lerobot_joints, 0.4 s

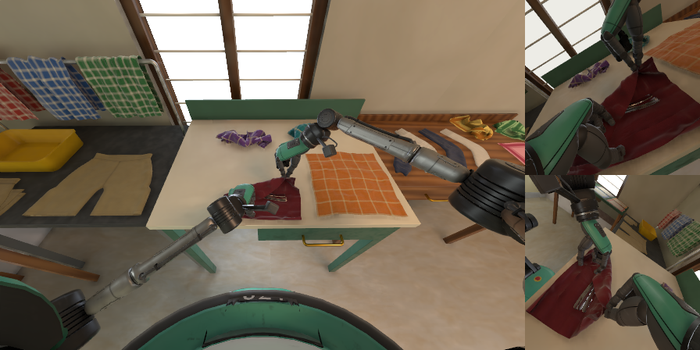R joints 66 38 -74 82 101 -65 -53, 481 -78 932, -8 0 -100, 4 100 -1, 0, tips 14 39 126, 16 52 126, 6 45 63, -11 43 56, -22 42 51. L joints 10 29 -48 121 -5 -70 61, 397 33 868, 11 -18 -98, -99 0 -11, 25, tips 15 -18 124, 16 -72 125, 6 -44 74, -10 -41 66, -21 -39 60. Torso joints 340. Base. Head 0 48. Camera 96 0 1393, 64 0 -77, 0 -100 0
{"right_j1.pos": 65.5, "right_j2.pos": 38.3, "right_j3.pos": -74.1, "right_j4.pos": 82.4, "right_j5.pos": 101.0, "right_j6.pos": -64.9, "right_j7.pos": -52.6, "right_grip.pos": 0, "right_thumb_x.pos": 14.1, "right_thumb_y.pos": 39.2, "right_thumb_z.pos": 125.9, "right_index_x.pos": 16.5, "right_index_y.pos": 51.9, "right_index_z.pos": 125.8, "right_middle_x.pos": 6.4, "right_middle_y.pos": 45.0, "right_middle_z.pos": 62.6, "right_ring_x.pos": -10.5, "right_ring_y.pos": 42.7, "right_ring_z.pos": 55.7, "right_little_x.pos": -22.0, "right_little_y.pos": 41.6, "right_little_z.pos": 51.1, "left_j1.pos": 10.4, "left_j2.pos": 29.5, "left_j3.pos": -48.4, "left_j4.pos": 120.5, "left_j5.pos": -5.2, "left_j6.pos": -69.8, "left_j7.pos": 61.4, "left_grip.pos": 26, "left_thumb_x.pos": 15.3, "left_thumb_y.pos": -17.6, "left_thumb_z.pos": 124.0, "left_index_x.pos": 15.6, "left_index_y.pos": -72.3, "left_index_z.pos": 125.1, "left_middle_x.pos": 6.2, "left_middle_y.pos": -43.7, "left_middle_z.pos": 74.2, "left_ring_x.pos": -9.7, "left_ring_y.pos": -40.5, "left_ring_z.pos": 65.7, "left_little_x.pos": -21.4, "left_little_y.pos": -39.1, "left_little_z.pos": 59.8, "t1.pos": 340.4, "forward.pos": 0.0, "left.pos": 0.0, "turn_left.pos": 0.0, "pan.pos": 0.1, "tilt.pos": 48.1}

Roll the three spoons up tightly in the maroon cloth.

{"right_j1.pos": 65.5, "right_j2.pos": 38.2, "right_j3.pos": -74.1, "right_j4.pos": 82.3, "right_j5.pos": 101.0, "right_j6.pos": -64.9, "right_j7.pos": -52.7, "right_grip.pos": 1, "right_thumb_x.pos": 16.6, "right_thumb_y.pos": 59.2, "right_thumb_z.pos": 119.0, "right_index_x.pos": 20.2, "right_index_y.pos": 33.6, "right_index_z.pos": 118.4, "right_middle_x.pos": 6.4, "right_middle_y.pos": 44.8, "right_middle_z.pos": 63.2, "right_ring_x.pos": -10.8, "right_ring_y.pos": 43.0, "right_ring_z.pos": 55.4, "right_little_x.pos": -21.3, "right_little_y.pos": 40.7, "right_little_z.pos": 51.7, "left_j1.pos": 10.6, "left_j2.pos": 29.3, "left_j3.pos": -48.3, "left_j4.pos": 120.0, "left_j5.pos": -5.2, "left_j6.pos": -69.5, "left_j7.pos": 61.3, "left_grip.pos": 27, "left_thumb_x.pos": 15.3, "left_thumb_y.pos": -19.9, "left_thumb_z.pos": 124.0, "left_index_x.pos": 15.6, "left_index_y.pos": -70.6, "left_index_z.pos": 125.1, "left_middle_x.pos": 6.1, "left_middle_y.pos": -43.6, "left_middle_z.pos": 74.2, "left_ring_x.pos": -9.7, "left_ring_y.pos": -40.1, "left_ring_z.pos": 66.2, "left_little_x.pos": -21.0, "left_little_y.pos": -39.0, "left_little_z.pos": 59.7, "t1.pos": 340.3, "forward.pos": -0.2, "left.pos": 0.0, "turn_left.pos": 0.0, "pan.pos": 0.0, "tilt.pos": 48.1}
